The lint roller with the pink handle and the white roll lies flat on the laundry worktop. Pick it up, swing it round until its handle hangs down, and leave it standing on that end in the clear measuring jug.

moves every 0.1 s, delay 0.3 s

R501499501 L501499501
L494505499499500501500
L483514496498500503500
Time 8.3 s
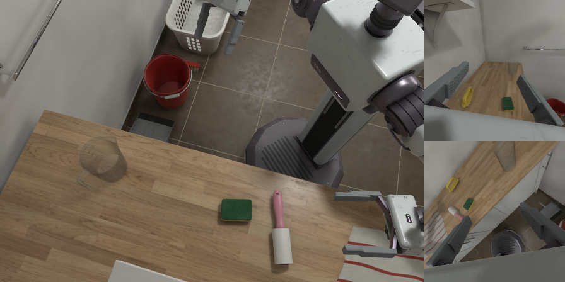C569 R496692393466573441431523569104e549624490 L559675273400507506507529595104e669718273

L472523492498499504500
L466528489499497504500
L463533487502494503500
L461535485506490502500
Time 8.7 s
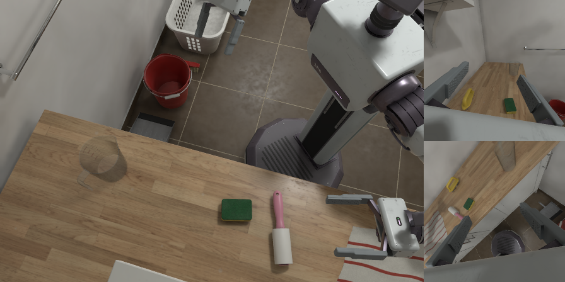C569 R496691393466573441431523569104e549624490 L554679271400505505507531595104e668720273

R501500502 L463535485510487501500
L467535485512486500500
L471534487513486498500e481496486
L475532488514486498500
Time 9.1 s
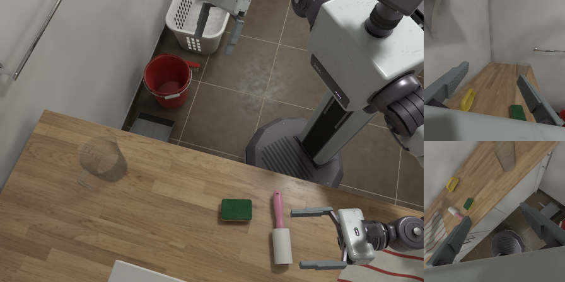C569 R496691393466573441431523569104e549624490 L538693266400501495496526596104e664723272

L480529490514487497500
L484528491514487497500
L488526493514487496500
L492525495515488496500
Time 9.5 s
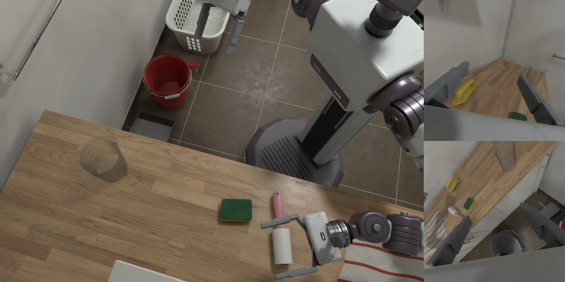C569 R496692393466573441431523569104e549625490 L526707260403506477477508597104e656723267

L496522496515489495500
L499522498515489495500
L501520498514489494500
L502520500515490494500
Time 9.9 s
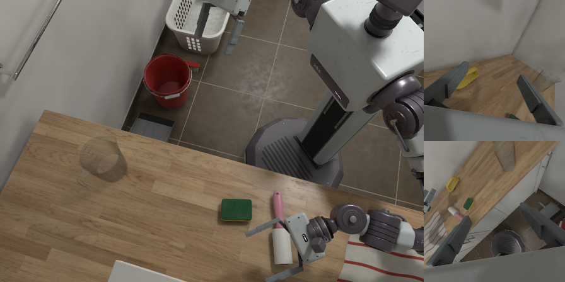C569 R496692393466573441431523569104e549625490 L520718257409519462460489591104e646725263

L504519499515489494500
L506519499515489494500
L507515500513490494500e460471487
L509512502512491494500e467463488
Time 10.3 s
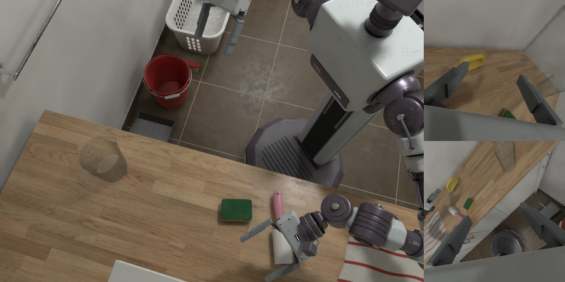C569 R496692393466573441431523569104e549625491 L520727256418535455446475580104e635718257

L510509502511492495500e478456491
L512509504510493495500e485452494
L516509504510492495500e488449497
L518509504511492494500e489454498
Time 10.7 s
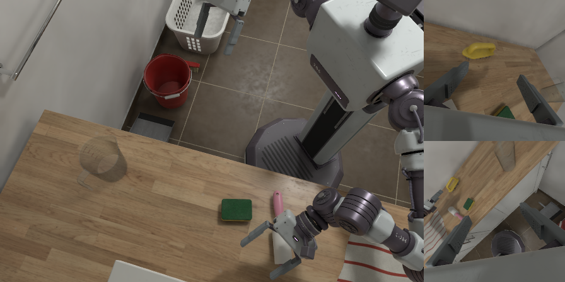C569 R495692393466573441431523569104e549624491 L523733256427549452433467567104e620706253

L520510505512491493500e491459502
L522511507514490493500e493467503
L522510507514489493500e496473503
L522510507514489492500e496479503
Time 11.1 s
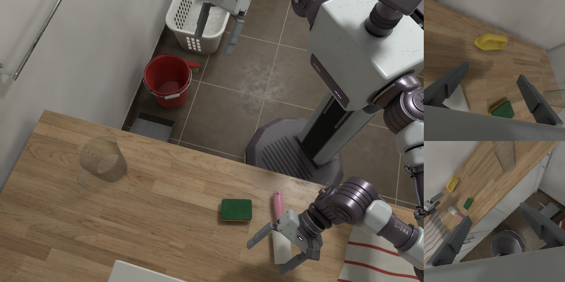C569 R496692393466573441431523569104e549624491 L529737258437561452424463554104e616686251

L520511507514489492500e497484503
L519510507514489492500e500487502
L518510507514489492500e500486503
L516509507514490492500e501487503
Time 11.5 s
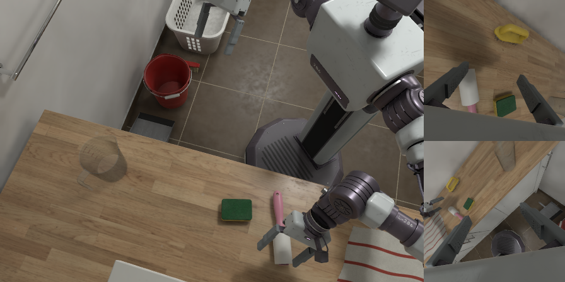C569 R496692393466573441431523569104e549625491 L538742260451576457413463534104e614675252

L514509507514490492500e500488503
L514510506513490491500e498490502
L512511504511493491500e494491503
L509513503509495492500e494492502
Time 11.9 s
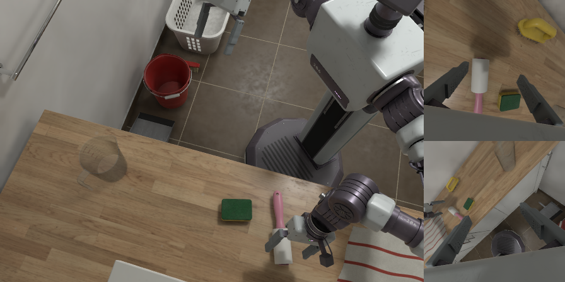C569 R496692393466573441431523569104e549625491 L545746262467589467406469512104e615669253

L505509502505497495500e495494501
L502503501502499498500
L501499501
hold
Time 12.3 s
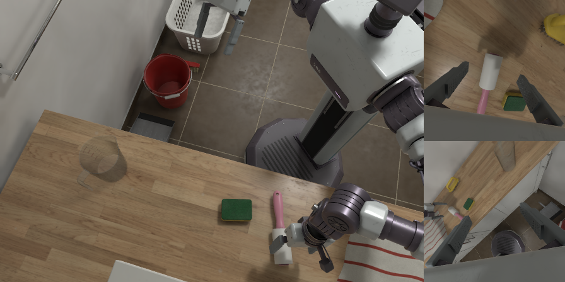C569 R496692393466573441431523569104e549624491 L549752264481596478402480499104e613665254

hold
hold
hold
L501499501
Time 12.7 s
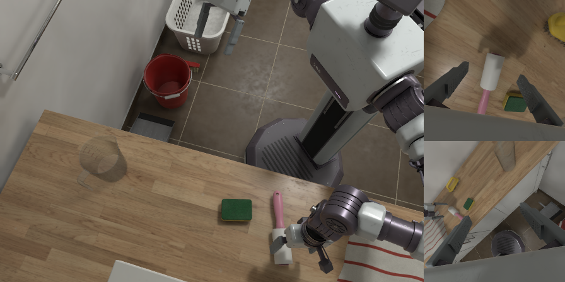C569 R496692393466573441431523569104e549624491 L550752264482596479402481499104e613664255

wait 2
L500509499500500500487
L498520496500500500466
L496528494
L495528494
L496526495
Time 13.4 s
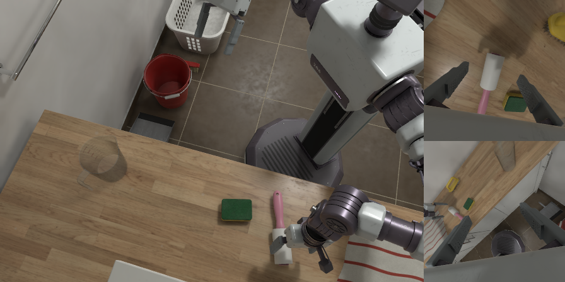C569 R496692393466573441431523569104e549624491 L550753264482596479402481499102e612665254

L497521496
L498516497
L499512498
L500507499
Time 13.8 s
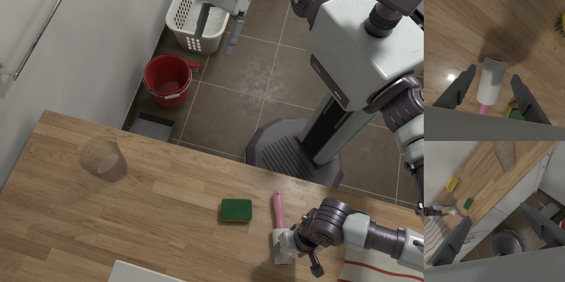C569 R495692393466573441431523569104e549624491 L547765261482596479402482498070e609671253

hold
hold
L500499501500500501471
hold
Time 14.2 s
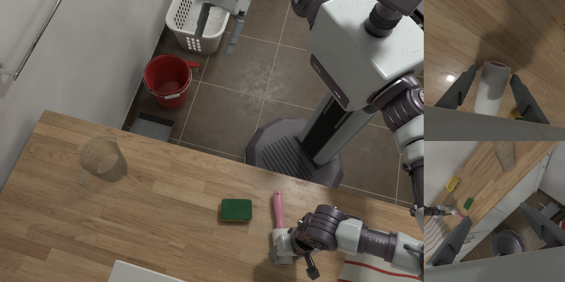C569 R496692393466573441431523569104e549624491 L546771260482596479402481499070e608675253

L501499501
hold
hold
hold
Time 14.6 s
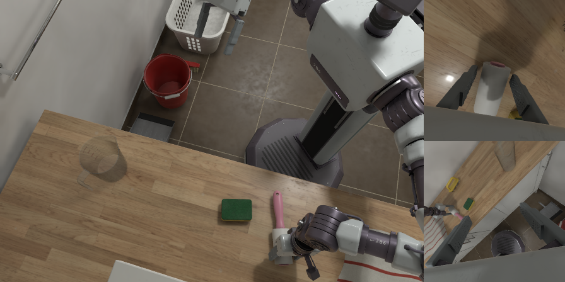C569 R496692393466573441431523569104e549624491 L546771260481596479402481499064e608675253

hold
hold
L499485503e498490502
L497471505e497481504
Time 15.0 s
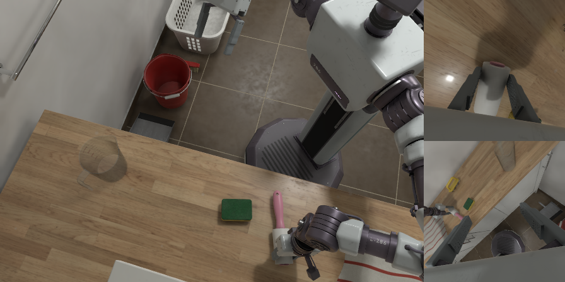C569 R496692393466573441431523569104e549624491 L546771260481596479402481499051e608675253

L488459508499501500500
L479455510498502501500
L468453509495504504500
L462456508492506507500
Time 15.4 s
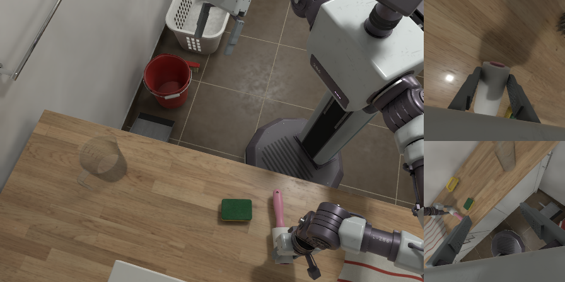C569 R496692393466573441431523569104e549624491 L546765260481596479402480499051e608671253

L459461507489508509500
L460465507488510511500e480481512
L460467508487510512500
L460467509487510512500
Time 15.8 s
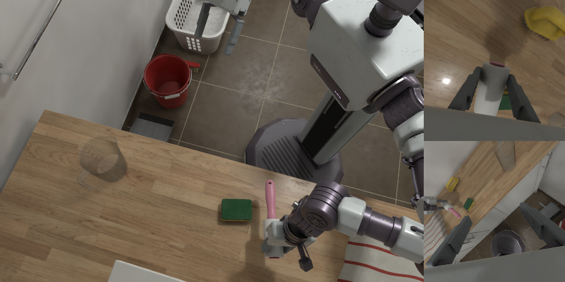C569 R496692393466573441431523569104e549624491 L534747264475593474403475506051e601661257

L458467510487510511500
L457467511488510511500
L454467513487510512500
L454468514487510512500e476492514
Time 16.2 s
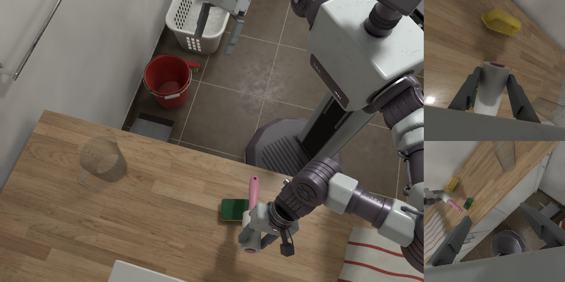C569 R496692393466573441431523569104e549624491 L516733267456582463410463524051e593654262

L453469515487510511500e475494515
L453469516487510511500e477497513
L452471517487510512500e478500512
L452471518487511512500
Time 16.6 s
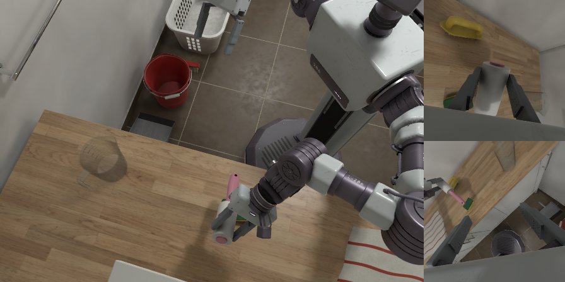C569 R495692393466573441431523569104e549624491 L497720273438566457422456544051e583650268

L453473518487510511500
L453473519488510512500
L453474520488510512500
L454475521487511512500e482508509
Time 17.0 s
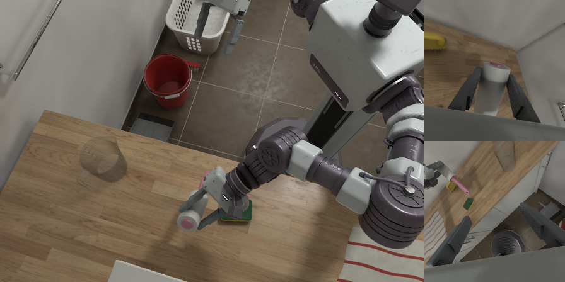C569 R495692393466573441431524569104e549625491 L477708280423546457437454563051e574649274

L456476522487511511500e482505512
L457477523487510512500e480504515
L458479524487510512500e478506517
L459480525487511512500e477513515
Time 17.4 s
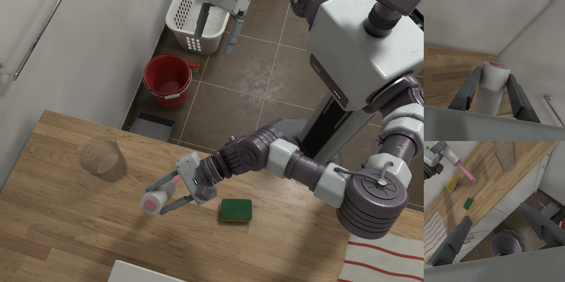C569 R495692393466573441431524569104e549625491 L456697289411525462455458579051e565652279

L461482526487511511500e476523512
L463484527487511511500e475530512
L464485528487511512500e474535514
L466487530487511512500e472537519
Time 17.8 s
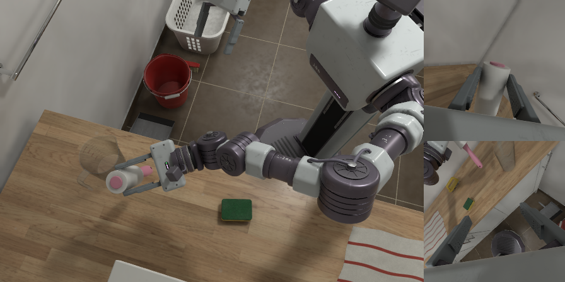C569 R495692393466573441431524569104e549625491 L438689300404504473473468591051e557654286

L467489534489509510500e471533527
L469492536491507508500e472535531
L473495535495504505500
L481500527498502502500
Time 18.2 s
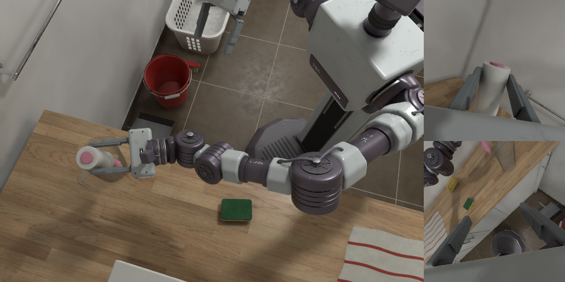C569 R495692393466573441431524569104e550625491 L422683312402485488491482598051e546667292

L491499515
L500500504
hold
L503499498500500501500
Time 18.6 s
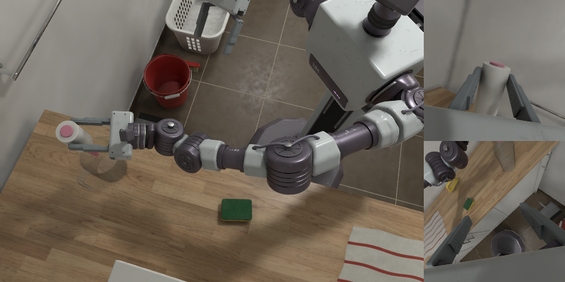C569 R495692394466573441431524569104e550624491 L410681326403477496498490599051e537677304

hold
hold
hold
hold
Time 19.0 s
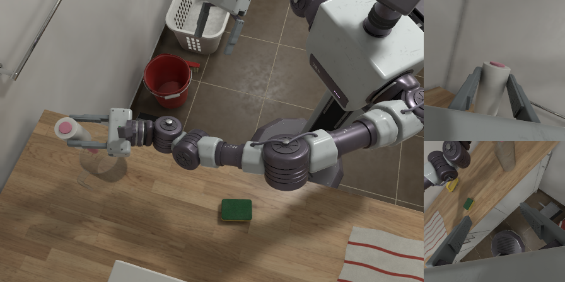C569 R496692393466573441431523569104e550624491 L409681327403476496499490599051e537678306

L503498499
L504498498
hold
L503498499
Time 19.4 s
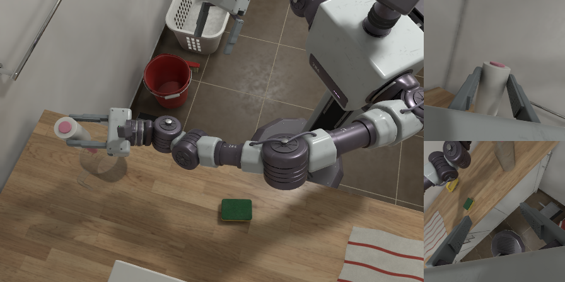C569 R495692393466573441431524569104e550624491 L409681327403476496499490599051e536678306

hold
hold
L502509500
L502522499
L502533499
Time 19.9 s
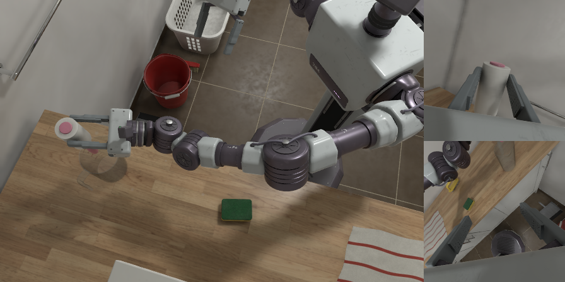C569 R495692393466573441431524569104e550624491 L410681327403476496499490599051e537678305

L502537500
L502541501e496538508
L503541500501500500500e498540508
L503539498e500542509
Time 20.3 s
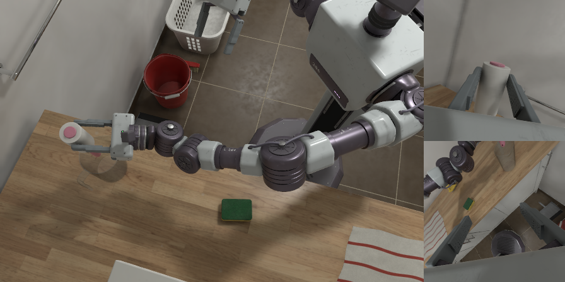C569 R495692393466573441431524569104e550624491 L410689327403476496499490599051e536683306

L503536498
L504534497
L504528497
L504522495e502527511
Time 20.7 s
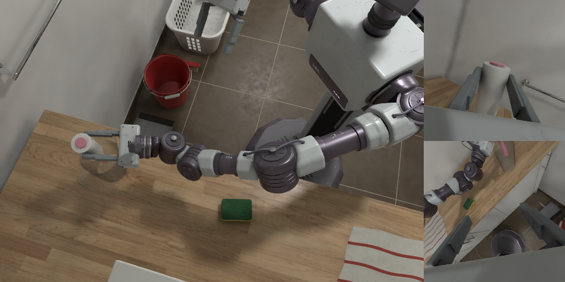C569 R495691393466573441431524569104e550624491 L409706327403477496499489599051e535698309

L504518495
L504512494
L504507495
L504502497
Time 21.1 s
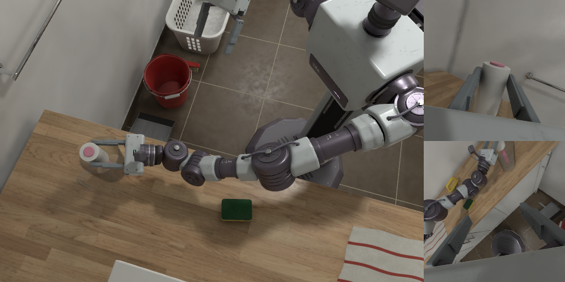C569 R495692393466573441431524569104e550624491 L410719325403477496499489599051e536710313

hold
hold
L502498499
hold
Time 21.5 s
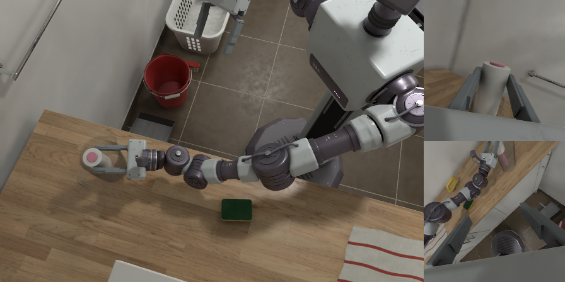C569 R495692393466573441431524569104e549624491 L411724324403477496499489599051e537714314

hold
L503499500500500500523
hold
hold
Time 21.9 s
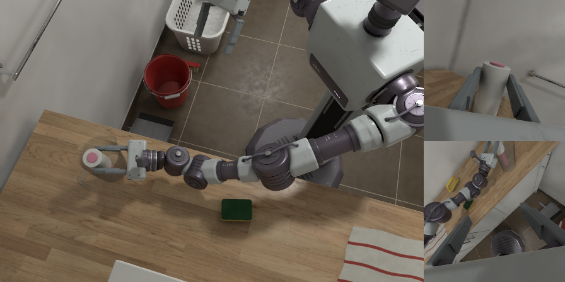C569 R495692393466573441431524569104e549624491 L410724323403477496499489599051e537714314

L502498500
hold
hold
L505499500500500500503
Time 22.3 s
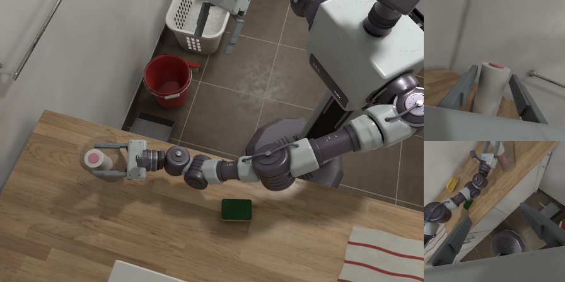C569 R495692393466573441431524569104e549624491 L411724323403477496499489599071e537714313

L516497501
L530492501500500501521
L542484501
L547477501500500500523e517478457
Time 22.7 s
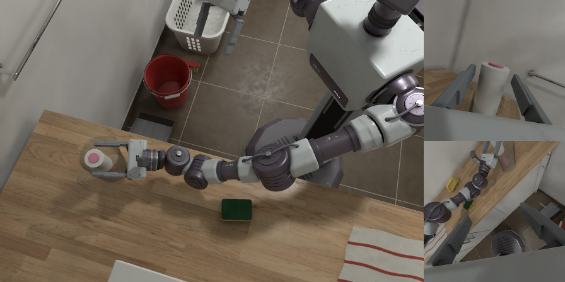C569 R495692393466573441431524569104e549624491 L411724324403477496499489599077e537714313

L545468502e518476461
L540464503e517475469
L533464503e513474477
L526470502e510478484
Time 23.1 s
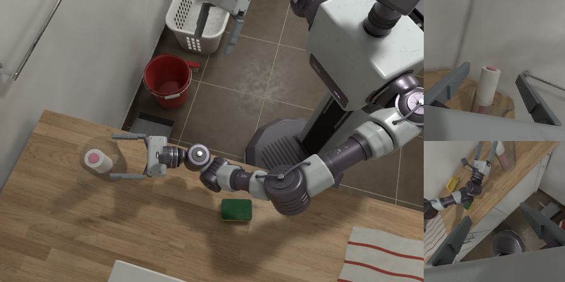C569 R496692393466573441431524569104e549624491 L428717324403477496498489599103e542705296

L516481500
hold
hold
hold
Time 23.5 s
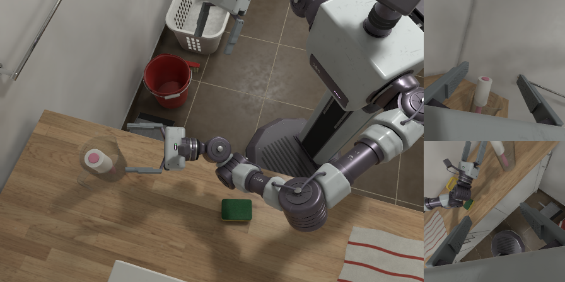C569 R495692393466573441431524569104e550625491 L440704325403477496498489599104e548695285

hold
hold
hold
hold
hold
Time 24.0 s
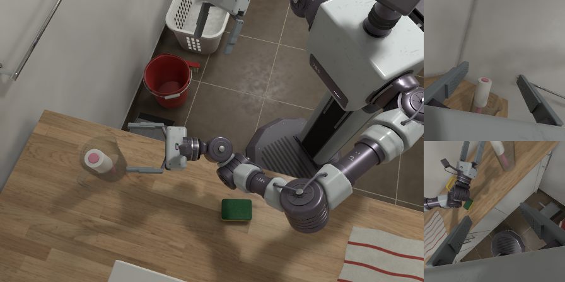C569 R495692393466573441431524569104e549625491 L441704325403477496498489599104e548694284

hold
hold
L502498500
hold
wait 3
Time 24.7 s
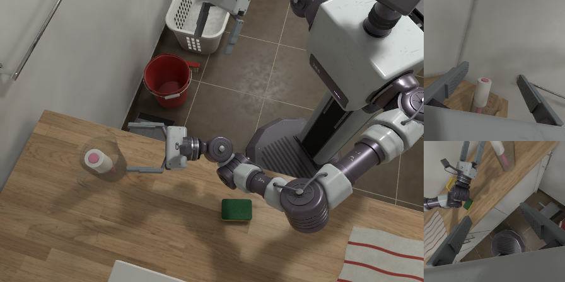C569 R495692393466573441431524569104e550625491 L441704325403477496499489599104e548694284

hold
hold
hold
hold
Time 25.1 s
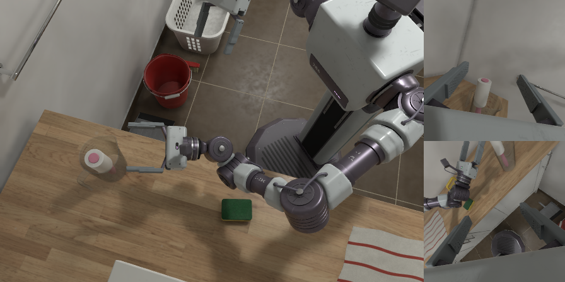C569 R495692393466573441431524569104e550625491 L441704325403477496499489599104e548693284

done
